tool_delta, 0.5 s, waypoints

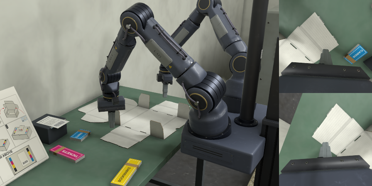R 140 646 1738, -1 100 -2, 16 -2 -99, 0. L -111 647 1368, 2 100 2, -98 2 -20, 0. Base. Camera 1483, 0 34 94, 100 -1 0

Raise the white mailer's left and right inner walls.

R556511512496498585500 L556490511504498414500 B500500500
